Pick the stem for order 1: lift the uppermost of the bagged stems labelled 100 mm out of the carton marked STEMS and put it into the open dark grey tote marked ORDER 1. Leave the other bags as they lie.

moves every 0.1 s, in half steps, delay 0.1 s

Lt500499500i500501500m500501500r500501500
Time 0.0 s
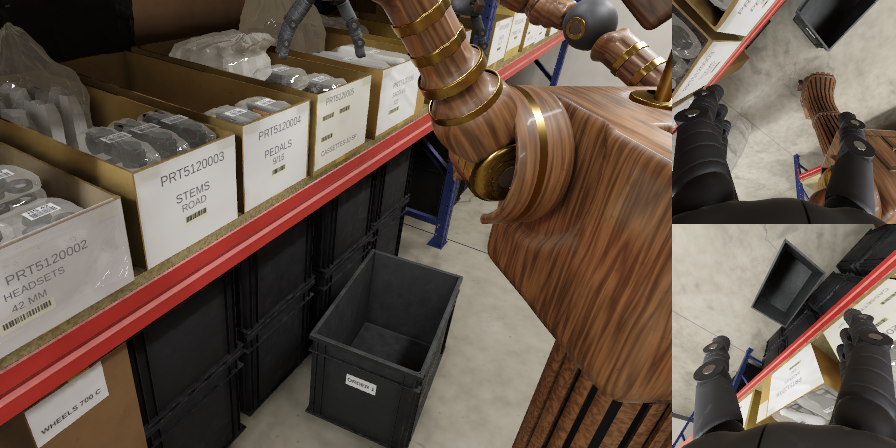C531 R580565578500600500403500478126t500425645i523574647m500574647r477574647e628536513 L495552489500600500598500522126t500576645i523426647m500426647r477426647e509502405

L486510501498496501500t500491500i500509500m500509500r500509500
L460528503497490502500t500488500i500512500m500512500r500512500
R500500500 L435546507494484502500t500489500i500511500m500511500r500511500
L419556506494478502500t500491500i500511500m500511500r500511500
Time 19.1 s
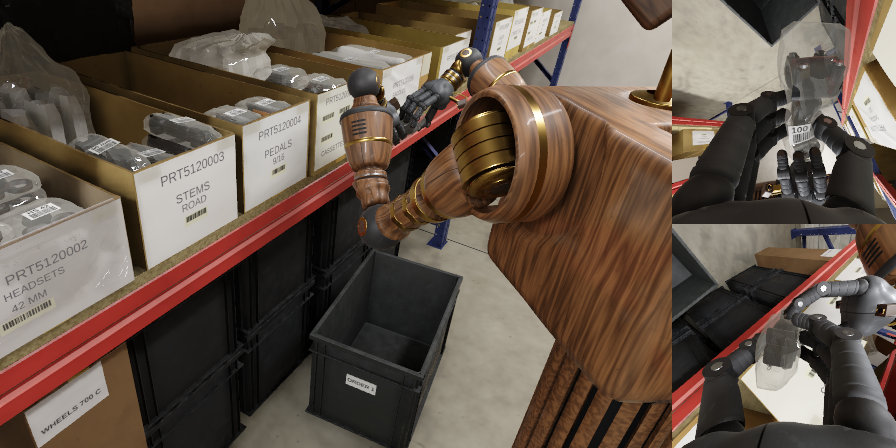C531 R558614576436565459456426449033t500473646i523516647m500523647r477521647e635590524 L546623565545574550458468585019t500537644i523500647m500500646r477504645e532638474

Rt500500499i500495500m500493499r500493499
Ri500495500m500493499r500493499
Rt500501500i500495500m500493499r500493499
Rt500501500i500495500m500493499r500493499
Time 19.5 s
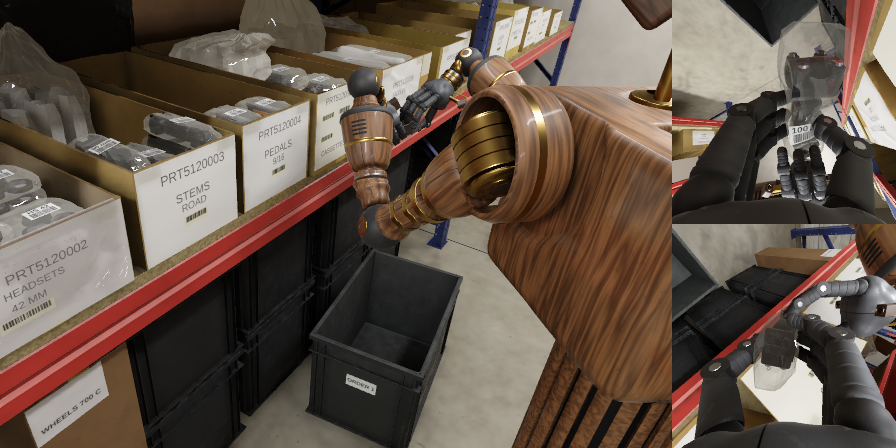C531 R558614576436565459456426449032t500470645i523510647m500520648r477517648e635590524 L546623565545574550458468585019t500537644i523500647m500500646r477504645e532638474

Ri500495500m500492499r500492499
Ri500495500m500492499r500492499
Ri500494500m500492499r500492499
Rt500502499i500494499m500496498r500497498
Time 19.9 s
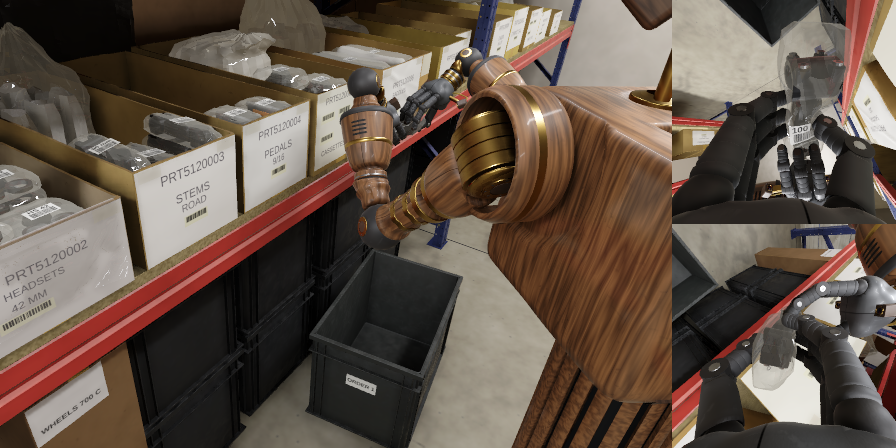C531 R558614576436565459456426449031t500469646i523506647m500517648r477513648e635590524 L546623565544574550458468585019t500537645i523500647m500500646r477503645e532638474

Rt500509498i500496498m500493497r500493497
Rt500517495i500494496m500489496r500490496
Rt500523493i500491495m500486495r500486495
hold
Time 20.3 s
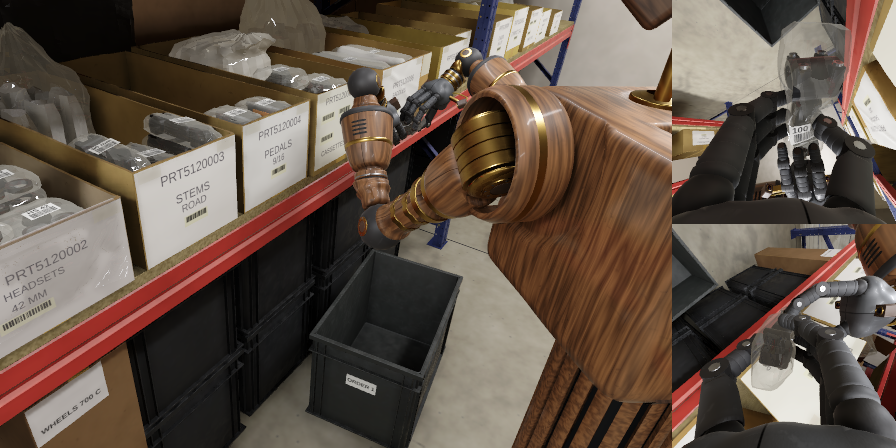C531 R558614576436565459456425449024t500474644i523502646m500515647r477511647e635590524 L546623565544574550458468585018t500536645i523500647m500500646r477503645e532638475

Rm500487495r500488495 Lt500483496
Rt500515495i500493497r500488495
Rm500487495r500488495
Ri500494498
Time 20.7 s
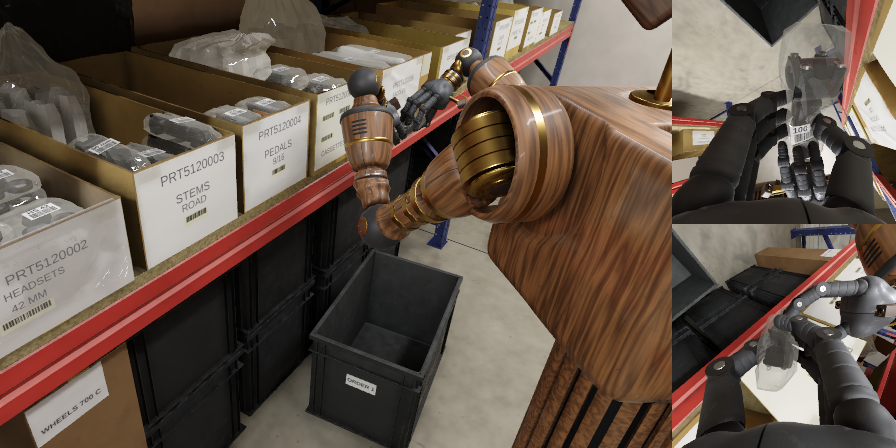C531 R558614576436565459457425449014t500481643i523497644m500512647r477509647e635590524 L546623566545574550458468585018t500536644i523500647m500500646r477503645e532638475

Ri500495498r500488495
Rm500487496r500487496
Rt500512496i500496499
hold
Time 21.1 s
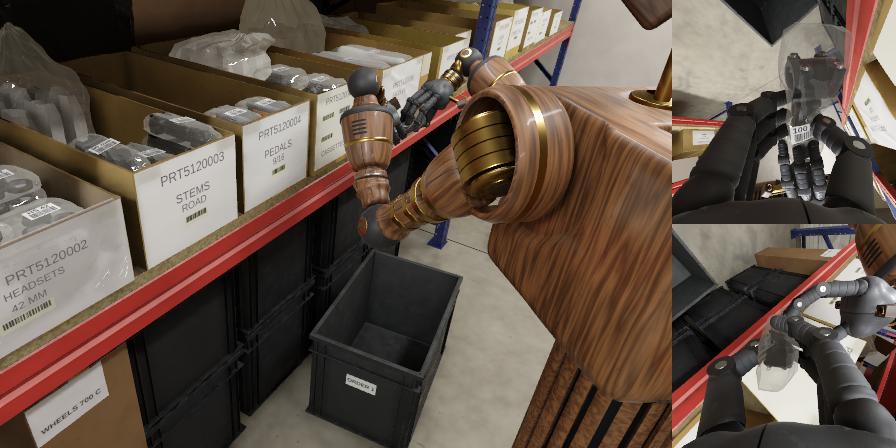C531 R558614576436565459457425449011t500482643i523494643m500510647r477507647e635590524 L546623565545574550458468585017t500535644i523500647m500500646r477503645e532638475

Rt500513495m500488495r500488495
Rt500514495m500487495r500487495 Lt500485497i500508496m500508496r500505497
Ri500497498 Lt500491498i500495499m500495499r500492500
Lt500501500i500475501m500479501r500471502
Lt500507501i500464500m500467501r500460502
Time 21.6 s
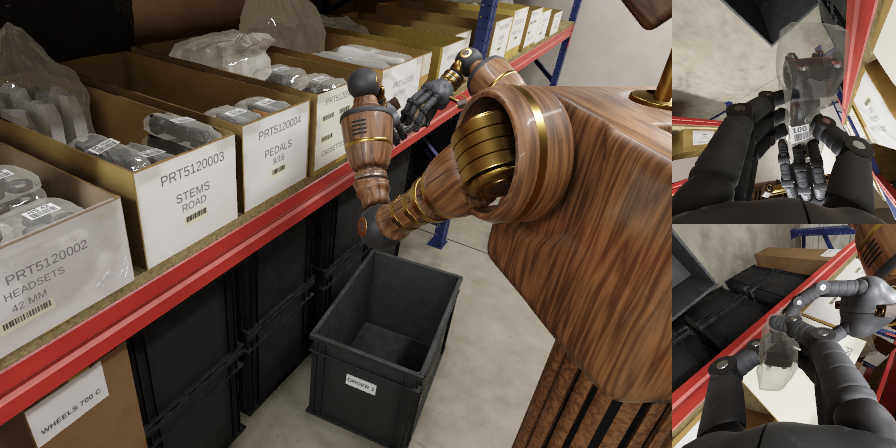C531 R558615576436565459457425449009t500483643i523493643m500509647r477506647e635590524 L546623566545574550458468585027t500536644i523490648m500491647r477494646e532638474

Lt500507500i500471498m500472499r500468500
Rm500488495 L500500497t500506501i500475497m500476499r500478499
Rt500514495r500488495 Lt500504500i500489499r500490499
Rr500489495 Lt500501500i500496500m500493499
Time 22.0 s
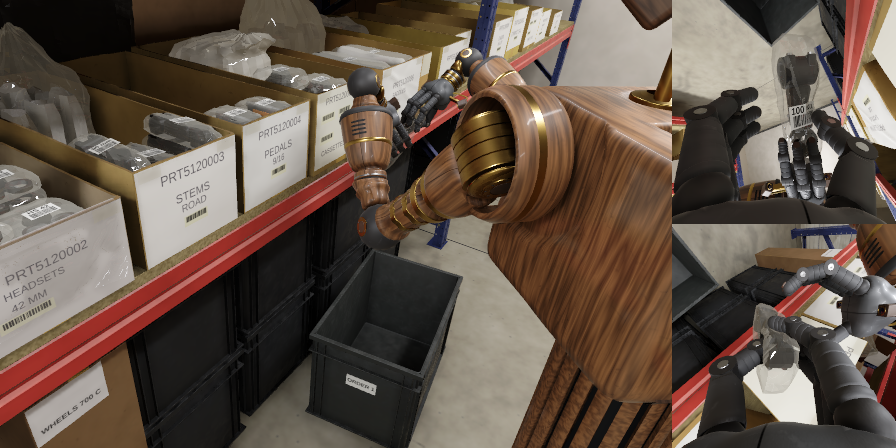C531 R558615576436565459456426450006t500485642i523492642m500509647r477504647e635590524 L546623565545574550458468585065t500543645i523458646m500461647r477461647e532638474

Rm500488495 L498494497
Rt500512495m500487495r500489495 L489478486t500499500
R499498498 L478462474
L469450466
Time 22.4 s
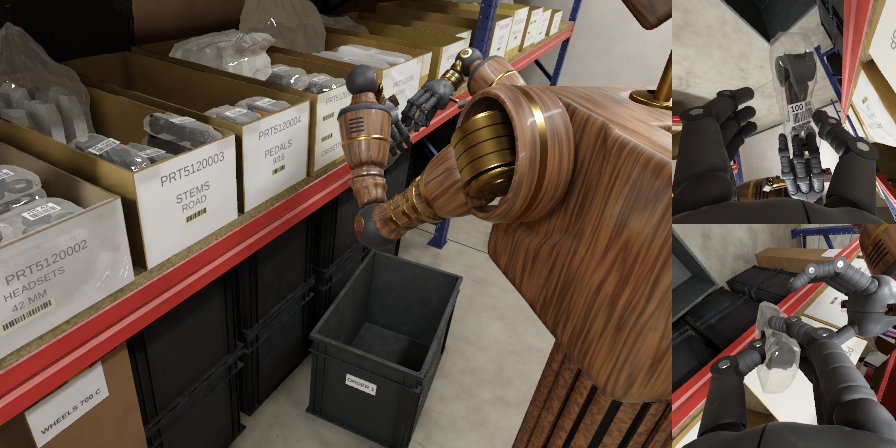C531 R558615576436565459456426450004t500486642i523492643m500508648r477503647e635590524 L543619563544574550457468585067t500543645i523459646m500459646r477459647e528637474

R502502499500500497500 L468446461
R506516501502504489500 L473452465
R510532503501506482500 L482466473500500500500
R515548504501508474500 L492482486
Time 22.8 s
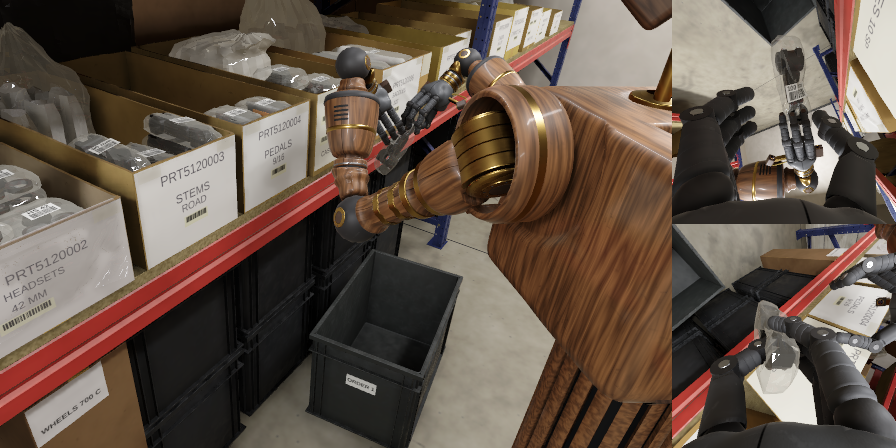C531 R559619576441570461449430450004t500486642i523492642m500508648r477503647e634590524 L537609555544574551457468585067t500543645i523459646m500459646r477459647e517632471

R519558505504510469500 L499494496
R521566504505512466500
R521572504503512468500
R522580503503514468500
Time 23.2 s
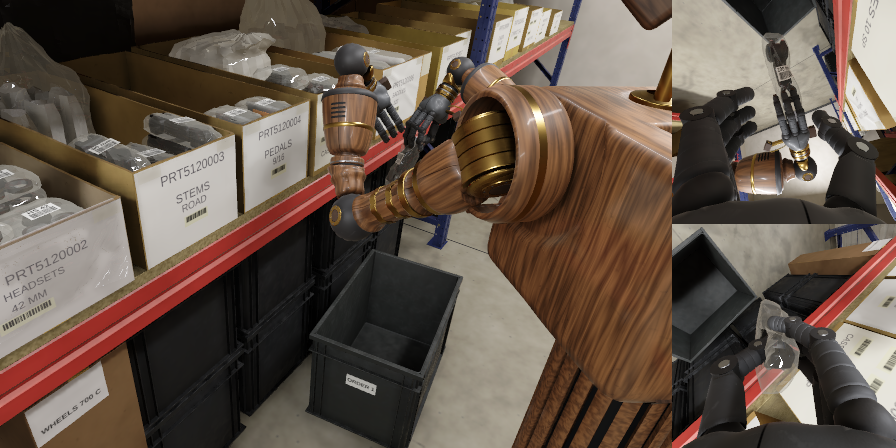C531 R564634578457584467430446454004t500486642i523492642m500508648r477503647e632591522 L537608555544574550457468585067t500543645i523459646m500459646r477459647e516631471

R528584504504516469500
R530590503504516472500
R530594503505516474500
R531596504506516478500
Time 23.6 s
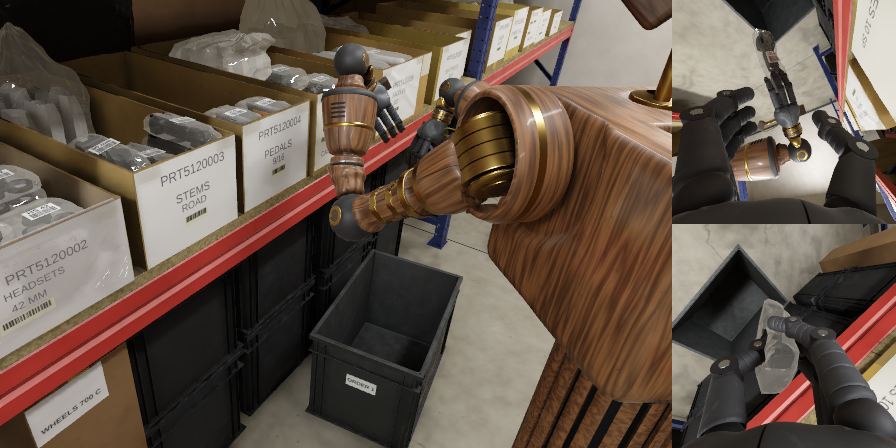C531 R571655579473593474414464463004t500486642i523492642m500508648r477503647e631596520 L537608555544574550457468585067t500543645i523459646m500459646r477459647e517631471

R530596503507516482500
R531596501506518485500
R533596500508518487500
R533596500509516488500
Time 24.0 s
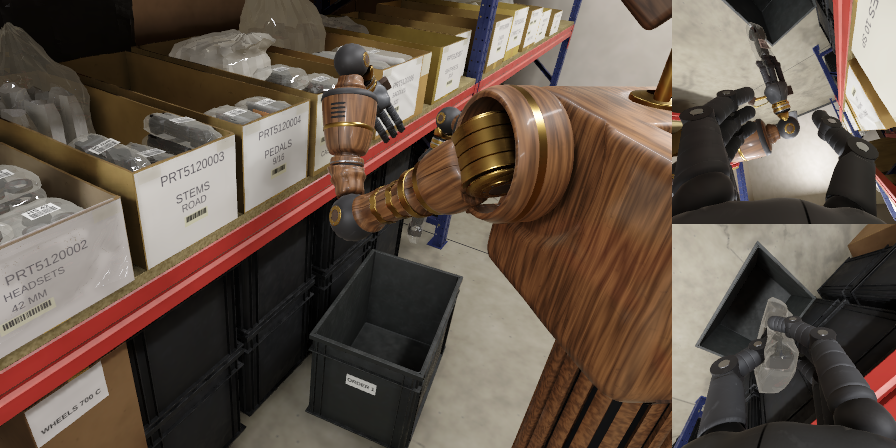C531 R578677579481596481406477473004t500486642i523492642m500507647r477502647e632605518 L537608555544574550457468585067t500543645i523459646m500459646r477459647e517631471

R532594499509516488500
R532594496510516490500
R534592495511516492500r500489495
R531582494511514492500
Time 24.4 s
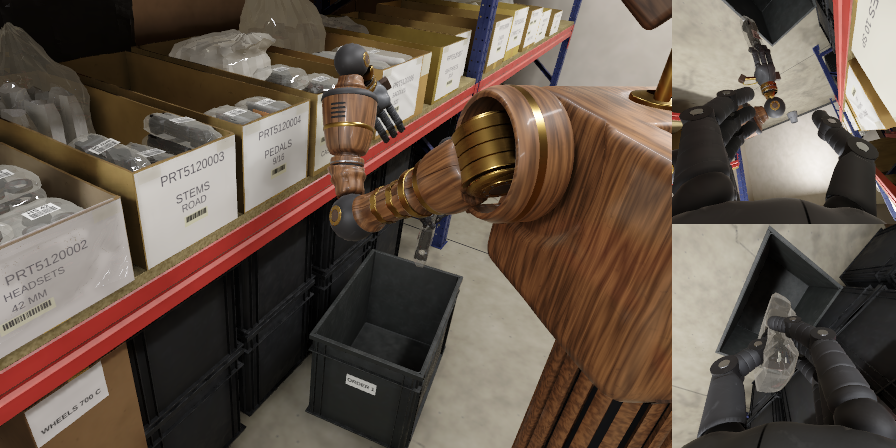C531 R585699579487599490402486484002t500486642i523492642m500506647r477502647e635614514 L537608555544574550457468585067t500543645i523459646m500459646r477459647e517631471

R524566495510512493500
R519548495508510497500m500489495
R515532496506506498500
R506516498503502498500
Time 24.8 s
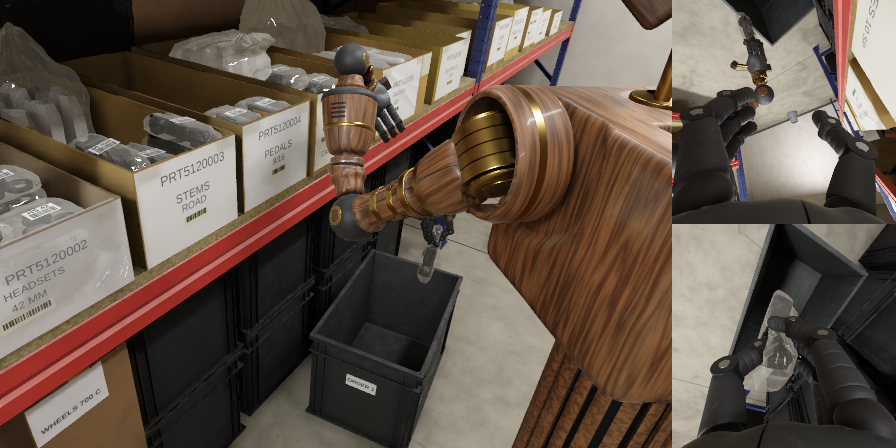C531 R590711578490599497401490490002t500486642i523492642m500506647r477502647e636620512 L537608555544574550457468585067t500543645i523459646m500459646r477459647e517631471

R500502500
hold
hold
hold
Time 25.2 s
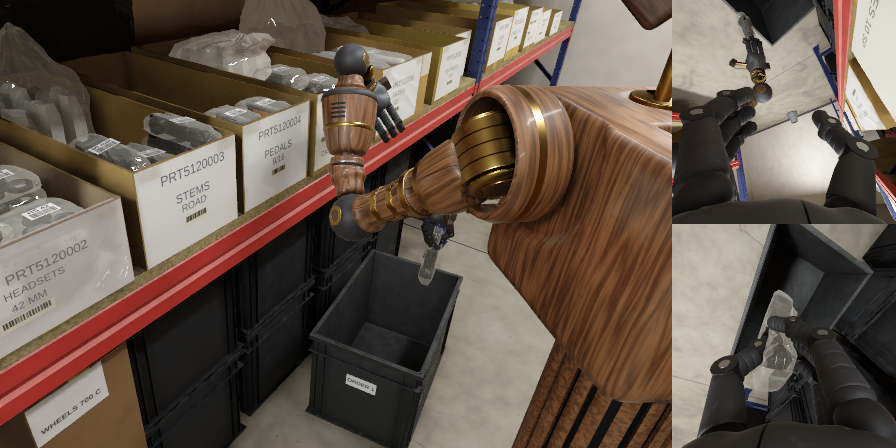C531 R590711578491600497401491491002t500486642i523492642m500506647r477502647e636618513 L537608555544574550457468585067t500543645i523459646m500459646r477459647e517631471

hold
hold
R500504500e499512496 L499504498e500506500
R500512500e500522497 L499514498e500516500
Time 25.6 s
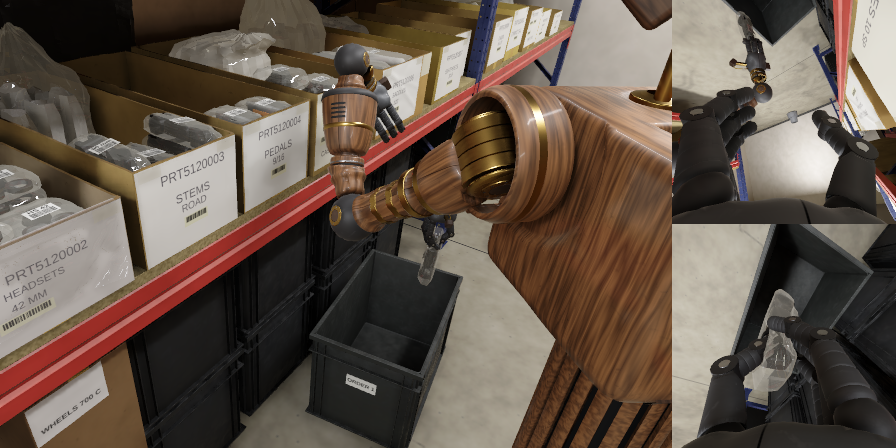C531 R590712578491600497401491491002t500486642i523492642m500506647r477502647e636619512 L537609555544574550457468585067t500543645i523459646m500459646r477459647e516632471

R500522500e500526497 L500522500e501524502
R500528500e500530500 L500528500e501530502
R500536500e500534500 L500536500e502536499
R500544500e498522511 L502544499e500542497
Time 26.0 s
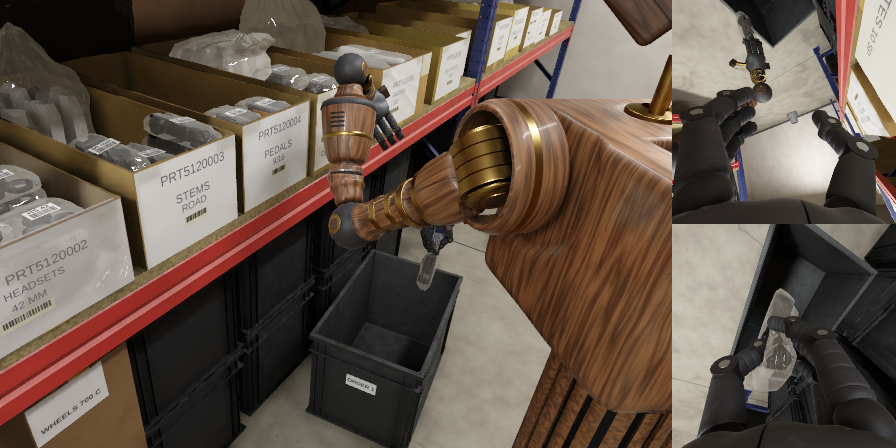C531 R590719578491600497401491491002t500486642i523492642m500506647r477502647e636626512 L537616555544574550457468585067t500543645i523459646m500459646r477459647e516639471

R500548500e499512518 L502550499e502548496
R500548503e498524511 L500550500e502546496
R501546502e500538503 L500546500e500544497
R500544500e500542500 L500544497e502544499
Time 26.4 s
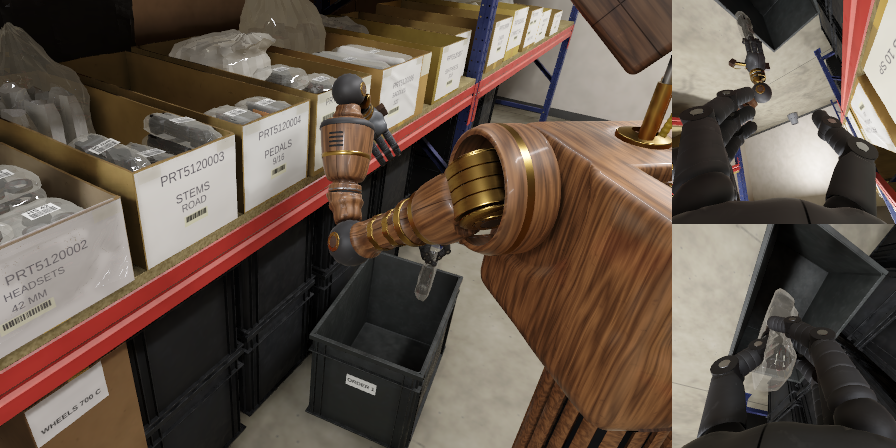C531 R590730577491600497401491491002t500486642i523492642m500506647r477502647e636632515 L537627555544574551457468585067t500543645i523459646m500459646r477459647e517649470

R498540501e499544498 L500542497e500542500
R498540501e499544498 L500540497e501542502
R500540500e499544498 L500540500e501542502
R500544500e500542500 L500544500e502544499
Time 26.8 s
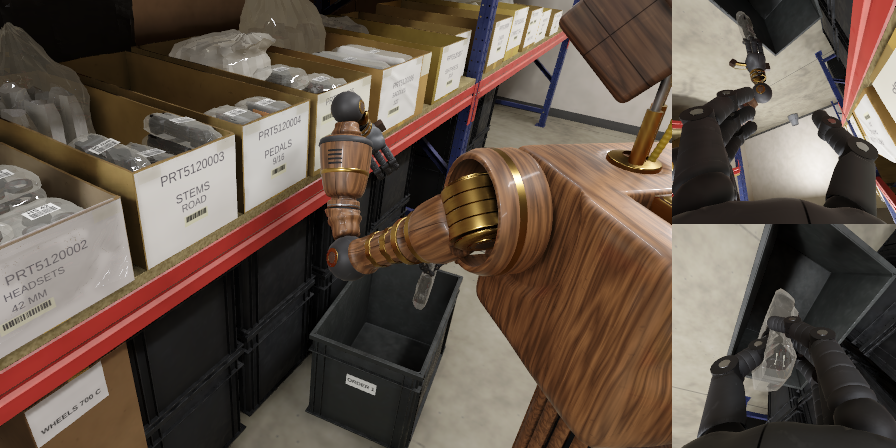C531 R590740577491600497401491491002t500486642i523492642m500506647r477502647e636642515 L537637555544574550457468585067t500543645i523459646m500459646r477459647e517659470

R498546501e500542500 L502546499e502544499
R498544501e500544500 L500544497e502544499
R500540500e500546497 L499538498e501542502
R500540500e499544498 L500538500e501542502
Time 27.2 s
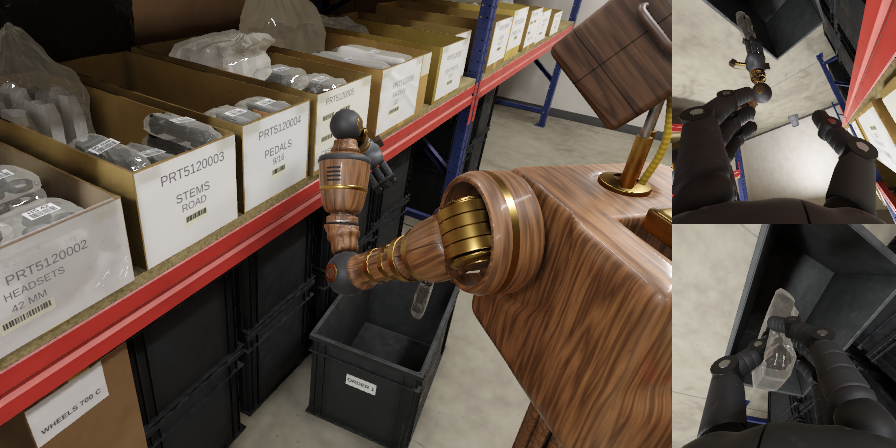C531 R590750577491600497401491491002t500486642i523492642m500506647r477502647e636652515 L537647555544574550457468585067t500543645i523459646m500459646r477459647e516669470

R498544501e500542500 L502544499e502544499
R500544503t500512495e500542500 L502546499e502546499
R501542502e500544500 L500542500e502544499
R500540500e500544500 L500540500e501542502
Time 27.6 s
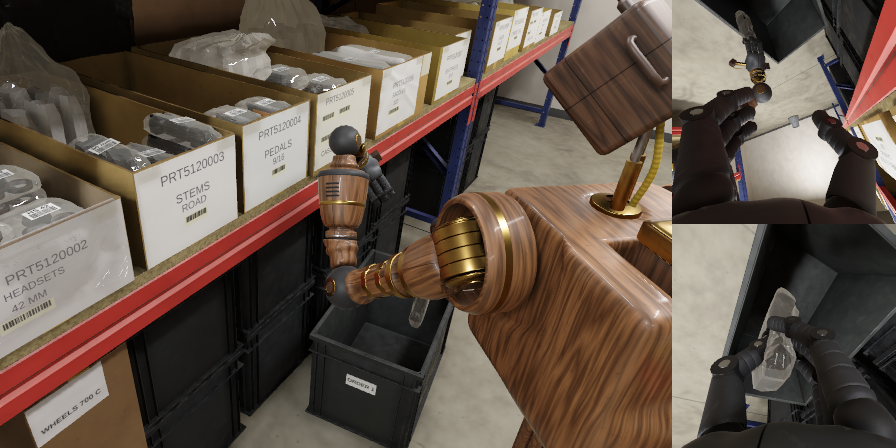C531 R590760578491600497401491491001t500487642i523492642m500506647r477502647e636662515 L537657555544574551457468585067t500543645i523459646m500459646r477459647e517679470

R500542500e500544500 L500542500e500544500
R498542501e500544500 L500544497e502544499
R498544501e500542500 L500544497e500544497
R500544500e500542500 L500544500e502544499
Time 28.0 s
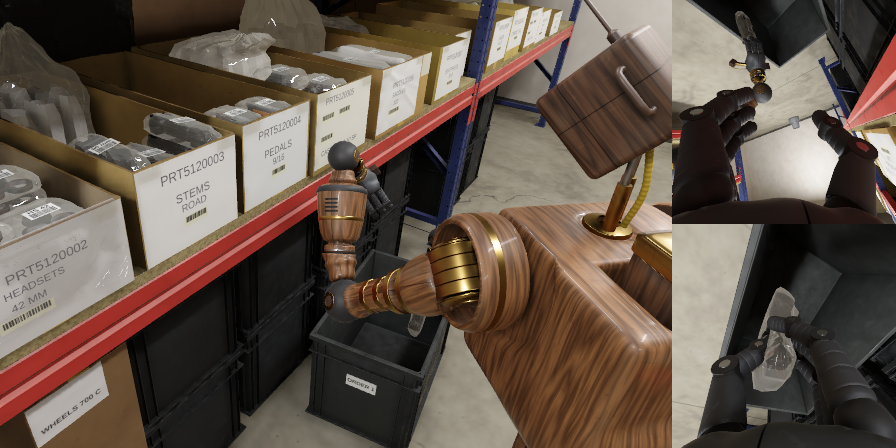C531 R590770577491600497401491491001t500487642i523492642m500506647r477502647e636672515 L537667555544574550457468585067t500543645i523459646m500459646r477459647e517689470

R500540500e500544497 L500542500e501542502
R498540501e500546497 L500540500e500542500
R500540500e499550496 L502538499e501542502
R500534500e502568483 L500532497e501538504
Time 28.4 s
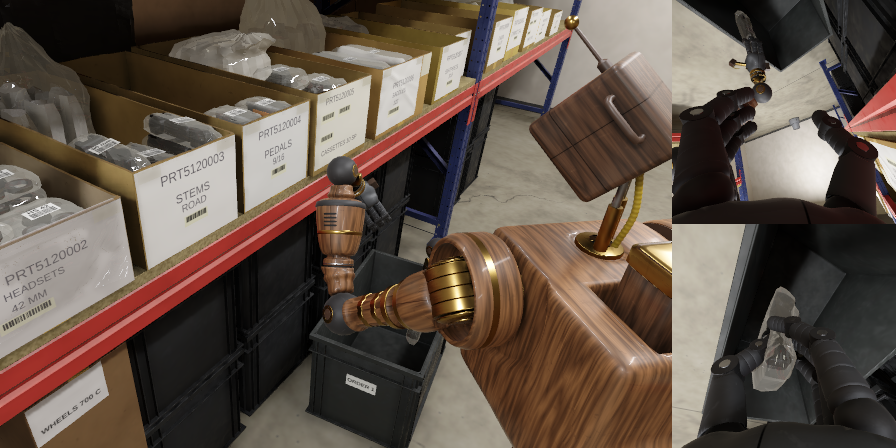C531 R590779577491600497401491491001t500487642i523492642m500506647r477502647e636682514 L537676555544574550457468585067t500543645i523459646m500459646r477459647e517699470

R500524500e501562482 L500524500e499530506
R500516500e501534492 L500516500e500520503
R500506500e500510500 L502508499
Re500502500
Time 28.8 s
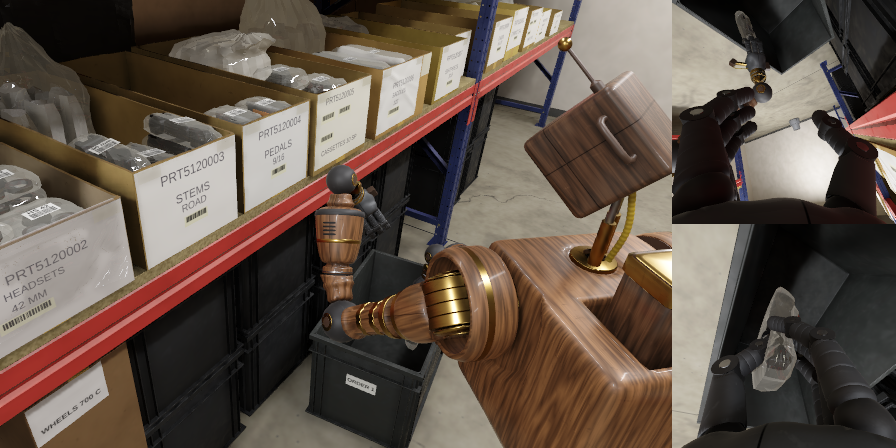C531 R590783578491600497401491491000t500487642i523492642m500505647r477502647e636691512 L537680555544574550457468585067t500543645i523459646m500459646r477459647e516703471

Rm500489495
R500500500
hold
hold
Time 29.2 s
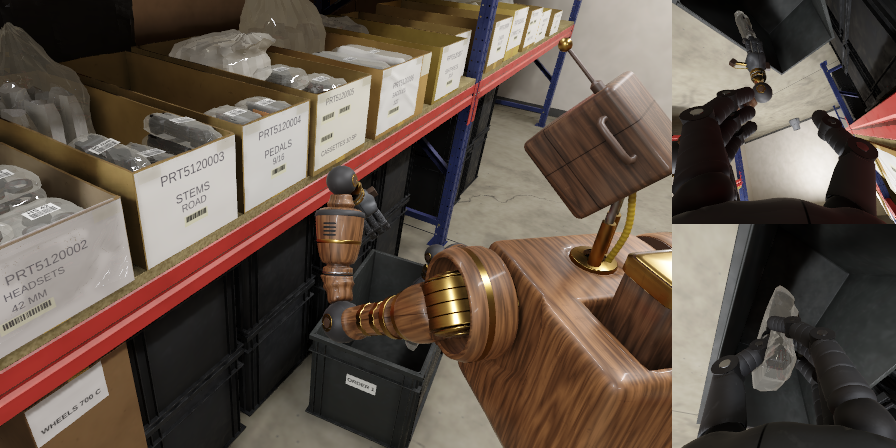C531 R590783578491600497401491491000t500487642i523492642m500505647r477502647e636690513 L537680555544574550457468585067t500543645i523459646m500459646r477459647e517703471

L499500498
hold
hold
hold
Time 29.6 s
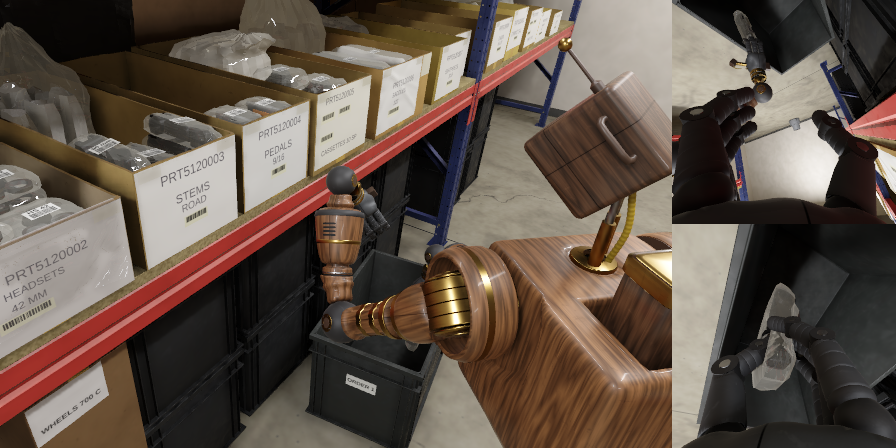C531 R590784578491600497401491491000t500487642i523492642m500505647r477501647e636690513 L537680555544574550457468585067t500543645i523459646m500459646r477459647e516703471

hold
hold
hold
hold
hold
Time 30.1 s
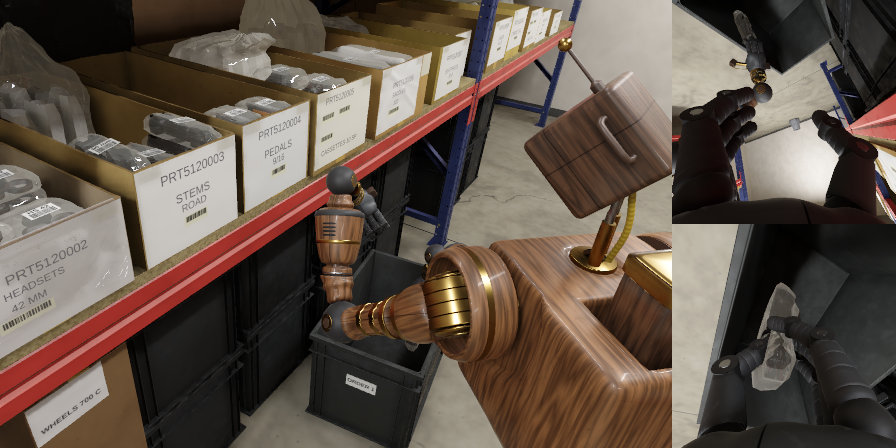C531 R590784578491600497401491491000t500487642i523492642m500505647r477501647e636690513 L537680555544574550457468585067t500543645i523459646m500459646r477459647e516703471

hold
hold
hold
hold
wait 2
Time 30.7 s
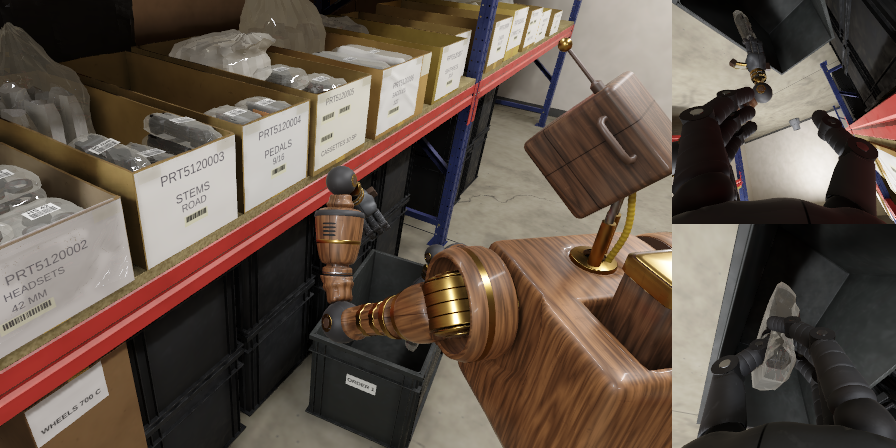C531 R590784578491600497401491491000t500487642i523491642m500505647r477501647e636690513 L537680555544574550457468585067t500543645i523459646m500459646r477459647e516703471

hold
hold
hold
hold
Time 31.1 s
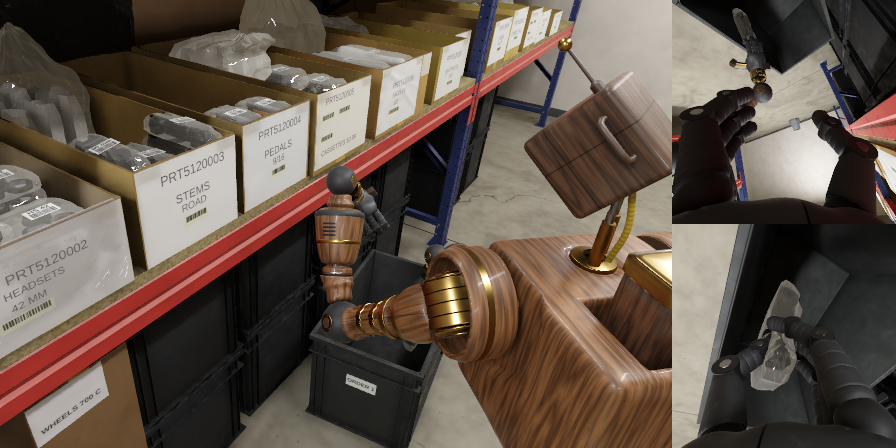C531 R590784578491600497401491491000t500488642i523491642m500505647r477501647e636690513 L537680555544574550457468585067t500543645i523459646m500459646r477459647e516703471

hold
Rr500490495
hold
hold
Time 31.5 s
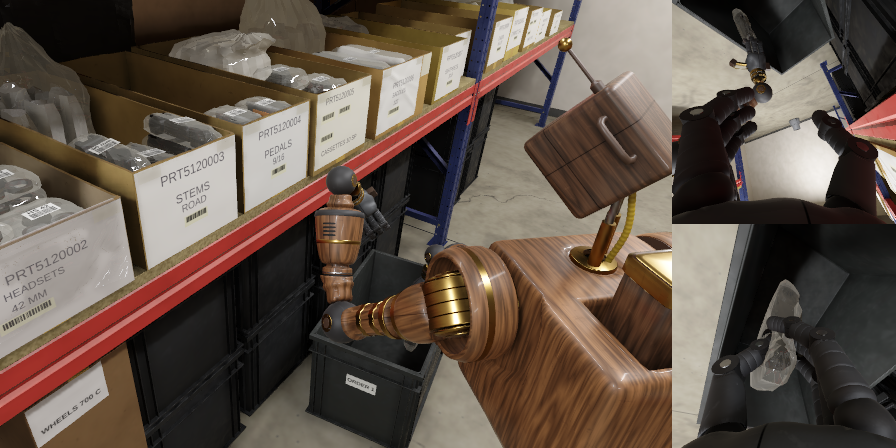C531 R590784578491600497401491491000t500488642i523491642m500505647r477501647e636690513 L537681555544574550457468585067t500543645i523459646m500459646r477459647e516703471

hold
hold
hold
hold
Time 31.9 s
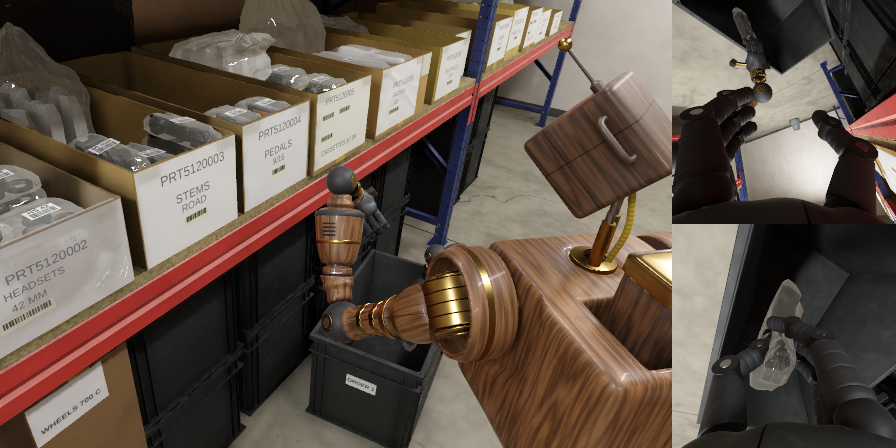C531 R590784578491600497401491491000t500488642i523491642m500505647r477501647e636690513 L537681555544574550457468585067t500543645i523459646m500459646r477459647e516703471

hold
hold
hold
hold
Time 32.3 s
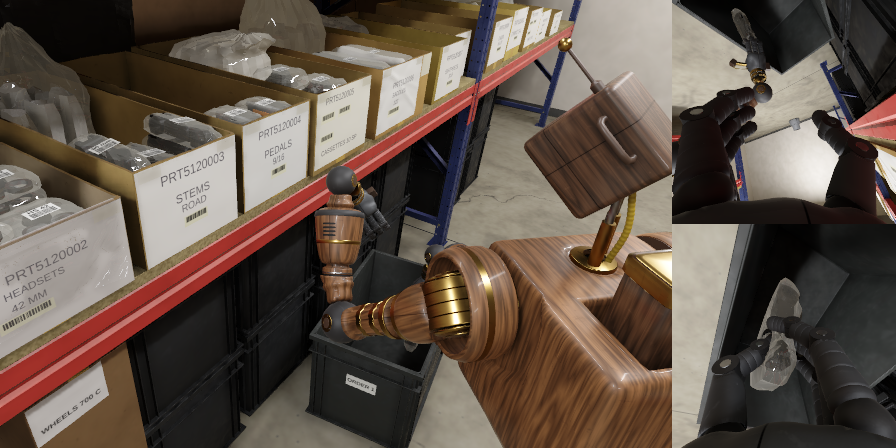C531 R590784578491600497401491491000t500488642i523491642m500505647r477501647e636690513 L537681555544574550457468585067t500543645i523459646m500459646r477459647e516703471

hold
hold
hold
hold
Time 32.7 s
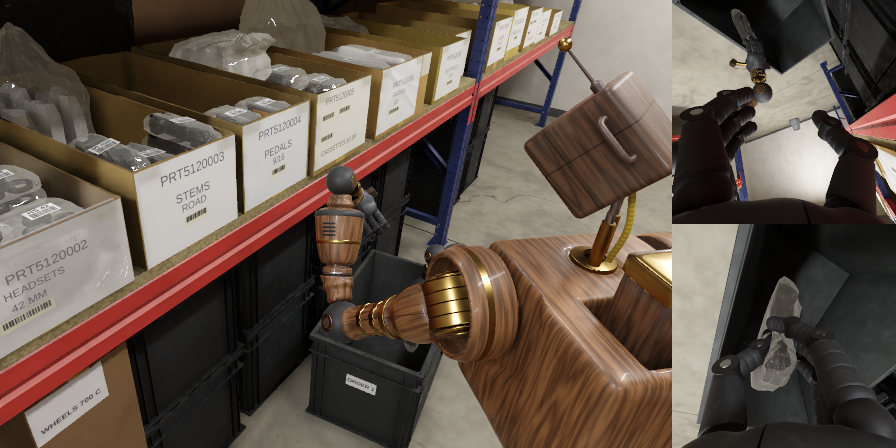C531 R590784578491600497401491491000t500488642i523491642m500505647r477501647e636690513 L537681555544574550457468585067t500543645i523459646m500459646r477459647e516703471

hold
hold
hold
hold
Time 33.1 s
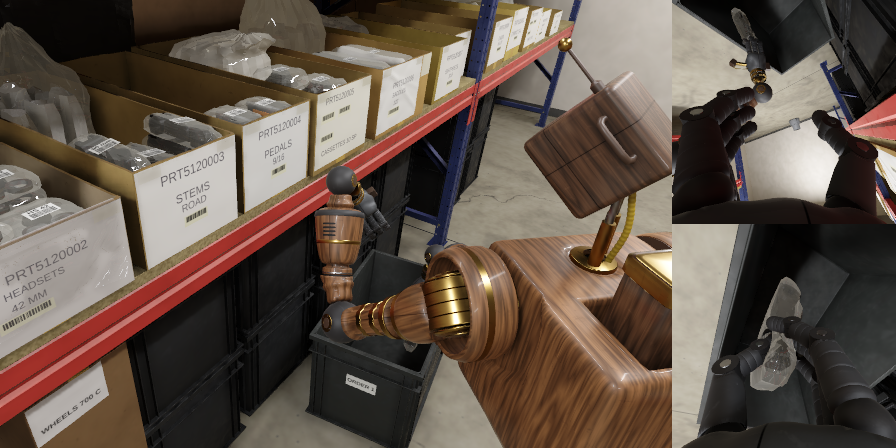C531 R590784578491600497401491491000t500488642i523491642m500505647r477501647e636690513 L537681555544574550457468585067t500543645i523459646m500459646r477459647e516703471

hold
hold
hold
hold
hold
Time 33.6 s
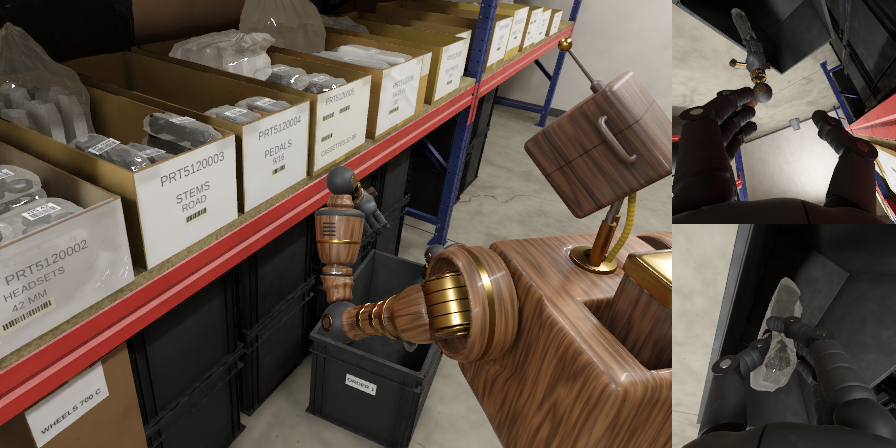C531 R590784578491600497401491491000t500488642i523491642m500505647r477501647e636690513 L537681555544574550457468585067t500543645i523459646m500459646r477459647e516703471

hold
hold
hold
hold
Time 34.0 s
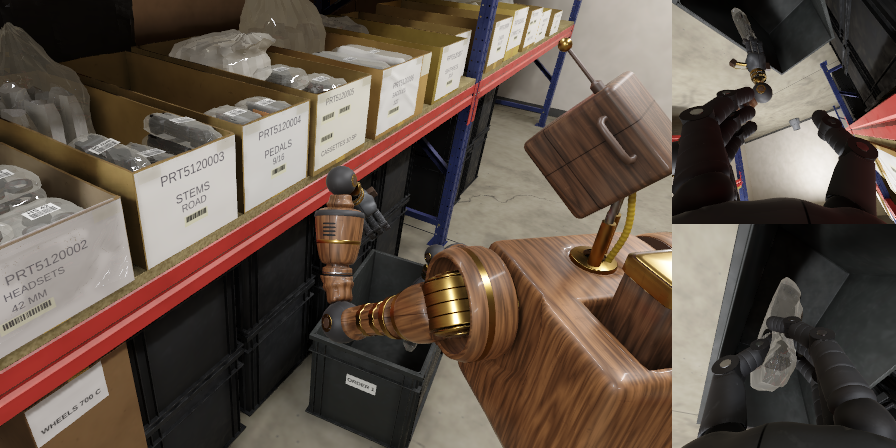C531 R590784578491600497401491491000t500488642i523491642m500505647r477501647e636690513 L537681555544574550457468585067t500543645i523459646m500459646r477459647e516703471

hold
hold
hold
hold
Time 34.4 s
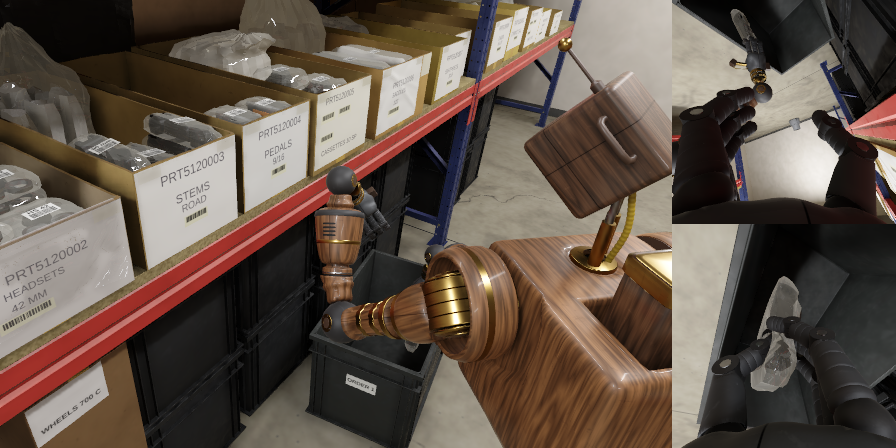C531 R590784578491600497401491491000t500488642i523491642m500505647r477501647e636690513 L537681555544574550457468585067t500543645i523459646m500459646r477459647e516703471

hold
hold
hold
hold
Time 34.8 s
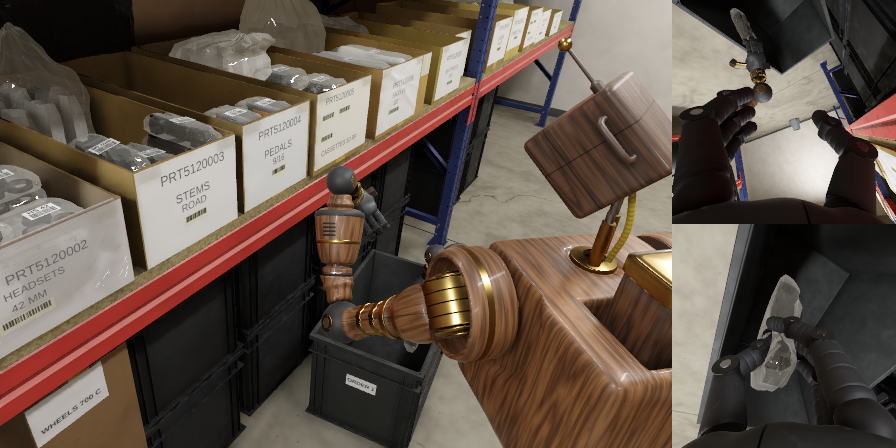C531 R590784578491600497401491491000t500488642i523491642m500506647r477501647e636690513 L537681555544574550457468585067t500543645i523459646m500459646r477459647e516703471

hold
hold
R500502500e500510497 L502504499
R500510500e500518497 L502512499e501512502
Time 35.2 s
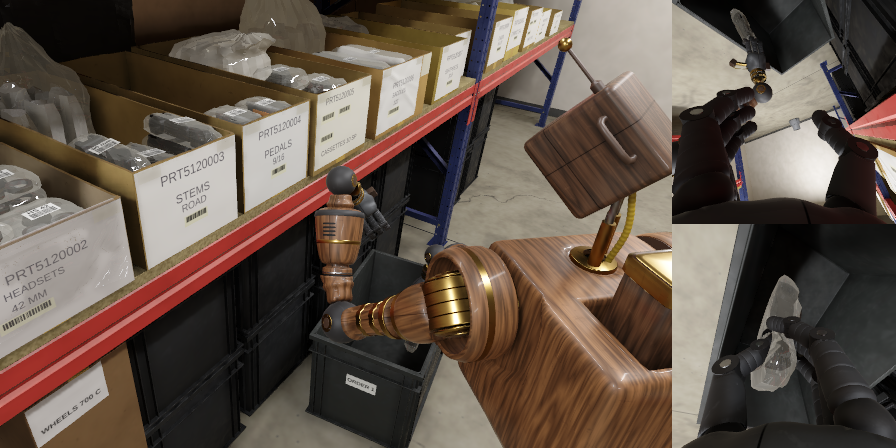C531 R590784578491600497401491491000t500488642i523491642m500506647r477501647e636691512 L537681555544574550457468585067t500543645i523459646m500459646r477459647e516704471

R500520500e500524497 L500520500e501520502
R500528500e500530500 L500528500e501528502
R500536500e500534500 L500536500e500536500
R500542500e498522511 L500542500e500542497
